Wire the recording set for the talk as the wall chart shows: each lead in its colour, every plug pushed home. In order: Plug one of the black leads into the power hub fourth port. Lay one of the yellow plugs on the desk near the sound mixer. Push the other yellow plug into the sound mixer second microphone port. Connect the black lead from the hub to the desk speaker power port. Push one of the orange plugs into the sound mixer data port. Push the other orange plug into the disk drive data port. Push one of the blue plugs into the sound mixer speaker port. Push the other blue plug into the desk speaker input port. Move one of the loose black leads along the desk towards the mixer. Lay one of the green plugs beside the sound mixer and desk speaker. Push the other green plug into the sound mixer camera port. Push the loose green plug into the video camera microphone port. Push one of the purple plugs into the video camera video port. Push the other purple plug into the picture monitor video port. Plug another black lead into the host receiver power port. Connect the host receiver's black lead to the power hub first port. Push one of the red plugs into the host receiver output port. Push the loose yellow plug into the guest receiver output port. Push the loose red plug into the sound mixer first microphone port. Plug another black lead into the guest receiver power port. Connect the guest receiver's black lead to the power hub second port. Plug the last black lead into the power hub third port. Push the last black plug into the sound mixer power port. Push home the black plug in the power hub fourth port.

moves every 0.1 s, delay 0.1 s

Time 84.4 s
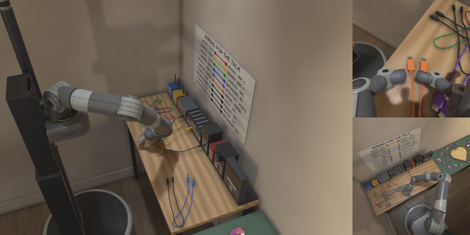C540 R451837612451569553565488575017t500479658i530622659m500519660r470624657e451712519

R495514506501495501500
R498511502
R500507500
R500505499
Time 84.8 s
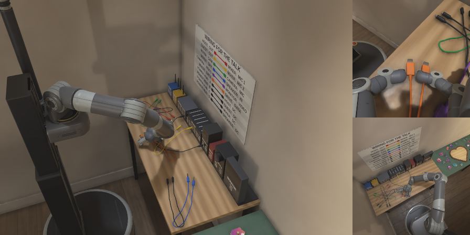C540 R449842614447567551560487579017t500479658i530622659m500519659r470624657e454719524

Rt500505500i500503497m500496501
hold
Rt500505500
Rt500499500i500503497m500502502
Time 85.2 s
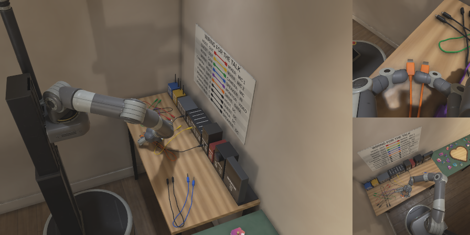C540 R449842614447568551559486579011t500482658i530622660m500515658r470624657e454719524

Rt500505497i500501499m500492497r500497503
Rt500511493i500498502m500483491r500493506
Rt500516490i500495504m500476486
Ri500493506r500492506
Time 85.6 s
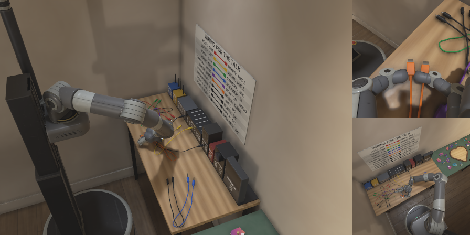C540 R449842614447568551560487579010t500482658i530619662m500515658r470620661e454719524

Rt500517490i500492506r500492506
Ri500494504r500492506
Rm500476485r500492506
Ri500496503
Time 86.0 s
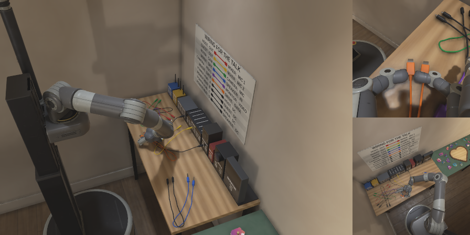C540 R449842614447568551560486579010t500482658i530610669m500515659r470616664e454719524

Ri500495503r500492506
R501498499
R501485499i500499501
R499470495498502500500i500498501m500476485r500492505
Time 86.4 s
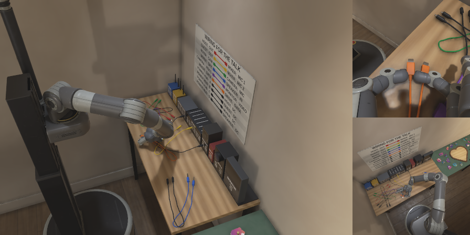C540 R449841614448568551560486579009t500482659i530604672m500515659r470612667e454719523

R498459487497505498500t500516489m500478487
R497461473496510496500t500512492i500498501m500483491r500495503
R496473456495517495500t500509494i500496502m500488495r500493504
R497484446493523495500t500508494m500489495
